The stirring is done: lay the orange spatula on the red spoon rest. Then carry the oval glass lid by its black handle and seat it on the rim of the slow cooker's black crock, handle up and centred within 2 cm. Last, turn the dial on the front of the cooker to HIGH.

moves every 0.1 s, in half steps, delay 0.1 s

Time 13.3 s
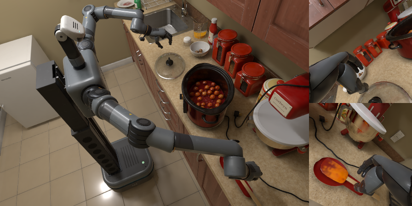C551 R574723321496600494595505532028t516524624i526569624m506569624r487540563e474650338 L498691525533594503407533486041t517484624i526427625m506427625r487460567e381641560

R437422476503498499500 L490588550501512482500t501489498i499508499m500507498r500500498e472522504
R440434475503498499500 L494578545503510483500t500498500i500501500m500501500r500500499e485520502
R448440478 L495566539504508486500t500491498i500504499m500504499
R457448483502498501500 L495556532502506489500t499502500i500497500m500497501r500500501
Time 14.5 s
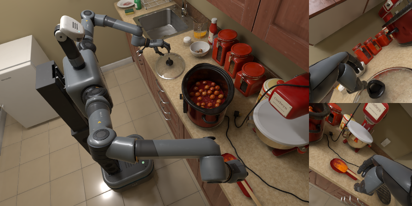C551 R553696313498600497594502534029t516524624i526569624m506569624r487540566e445639323 L495718540550587501413550498033t517478623i526429624m506428625r487460567e374649561

hold
R498500499
hold
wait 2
L509526501500498500500e506530506
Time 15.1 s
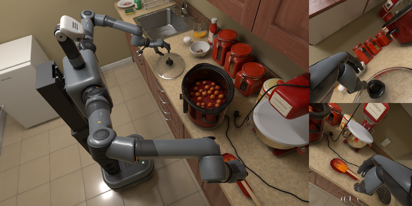C551 R552696313498600497594502534029t516524624i526569624m506569624r487540566e445639323 L495717540550587501413550498033t517478623i526429624m506428625r487460567e374649561

L517552499e518558509
L520556498500498500500e519560507
L521544501e516554505
R500500500 L518534501e512542503
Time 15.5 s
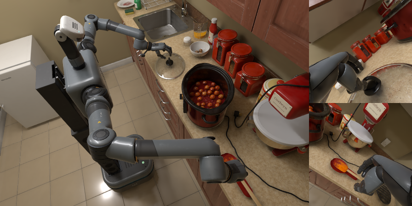C551 R552696313498600497594503534029t516524624i526569624m506569624r487540566e445639323 L498726540550587501413550498033t517478623i526429624m506428625r487460567e377659562

L512524500e510534499
L505512499e505520499
L503502499e503506499
Le503500499
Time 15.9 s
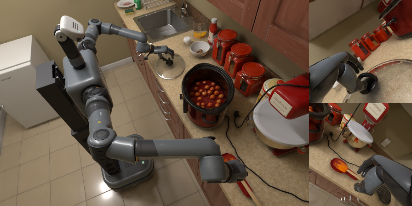C551 R552696313498600497594503534029t516524624i526569624m506569624r487540566e445639323 L501732540550587502413550497033t517478623i526429624m506428625r487460567e379666562

hold
Lt500498500i500502500m500503500
Lt500496500i500504500m500505500
Li500504500m500505500
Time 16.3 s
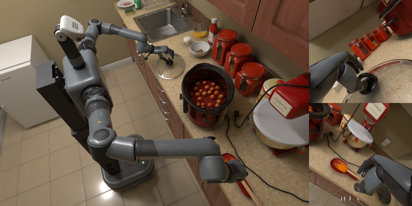C551 R552696313498600497594503534029t516524624i526569624m506569624r487540566e445639323 L501732540550587502413550497031t517477623i526430624m506430625r487460567e379666562

Lt500496500i500504500m500505500
Li500504500m500505500
Lt500497500i500504500m500505500
Lt500497500i500504500m500505500
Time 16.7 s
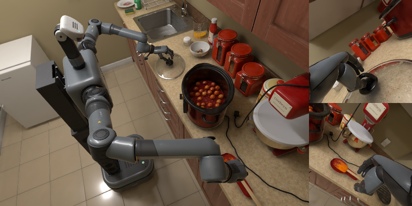C551 R552696313498600497594502534029t516524624i526569624m506569624r487540566e445639323 L501732540550587502413550497021t517473623i525435624m506436625r487460567e379666562

Lt500497500i500504500m500505500
Lt500497500i500505500m500505500
Lt500497500i500505500m500505500
Lt500496500i500505500m500505500
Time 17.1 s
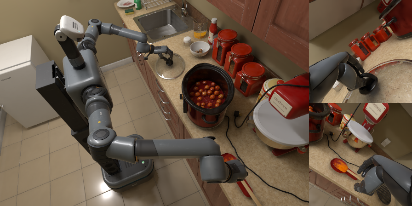C551 R552696313498600497594502534029t516524624i526569624m506569624r487540566e445639323 L501732540550587502413550497012t517470623i525440625m506442625r487460567e379666562

Lt500501500i500505500m500506500
Li500505500m500501499
Lt500499500i500502500m500502499
Lt501489497i500503498m500505497r500500499
Lt502481494i499507496m500510495r500500497
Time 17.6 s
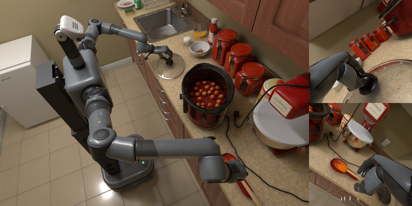C551 R553696313498600497594503534029t516524624i526569624m506569624r487540566e445639323 L501732540550587502413550497009t517470623i524445625m506445625r487460567e379666562

L497496501t503476492i499511495m500512494
L499468502t502478493r500500497
L500436500i499510496r500500497e493462500
L502404492t503478492r500500497
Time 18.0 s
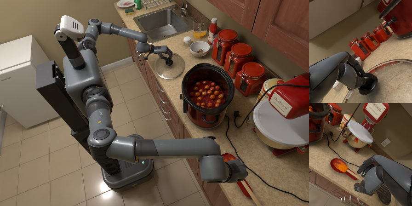C551 R553696313498600497594503534029t516524624i526569624m506569624r487540566e445639323 L501730541549587502413549497004t517467623i524447624m506447624r487460564e379664562

L501386482r500500497
L508380467
L516384458500502500500r500499497
L521388450
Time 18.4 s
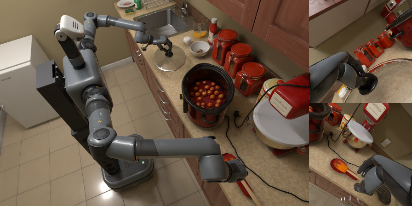C551 R553696313498600497594503534029t516524624i526569624m506569624r487540566e445639323 L503708537550587502413550497004t517467623i524446624m506447624r487460560e377652562

L522390448500502500500
L525396440500504500500r500499498
L528404431
L534418418500504500500
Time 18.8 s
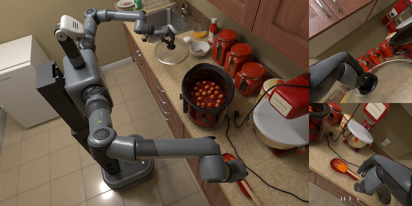C551 R553696313498600497594503534029t516524624i526569624m506569624r487540566e445639323 L508685526550587501413550499004t517467623i524446624m506447624r487459558e383647561

L540434407
L544454400499504497500
L547474395e599500471
L548488394500504500500e603500462
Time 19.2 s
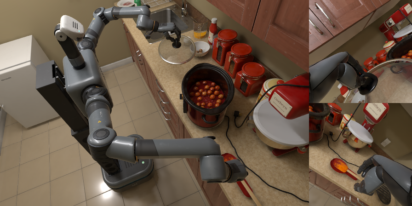C551 R553696313498600497594503534029t516524624i526569624m506569624r487540566e445639323 L518671506550587499413550501004t517467623i524446624m506448624r487458556e400647559

L546496390500504500500e601504454
L545500392501504498500e592504448
L548502391499504497500e586492440
L548500391499504497500
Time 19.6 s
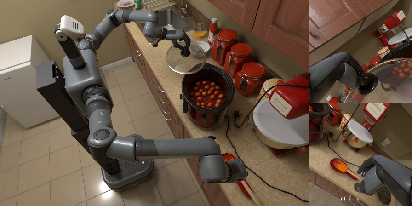C551 R553697313498600497594503534029t516524624i526569624m506569624r487540566e445639323 L529671482549587498413549504004t517467623i524446624m506448624r487458556e422648549

L547500393501504498500
L543502398500504500500t501478491i499509496r500499500
L542502404
L538498415499502497500
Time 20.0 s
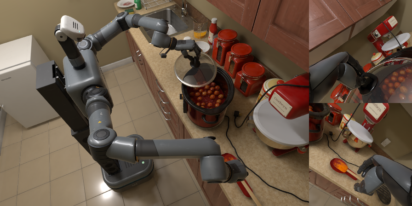C551 R553697313498600497594503534029t516524624i526569624m506569624r487540566e445639323 L540672458549587496413549507004t517467623i524446624m506447624r486458556e439647532

L531498425499504497500
L527498437
L525498447
L520498459
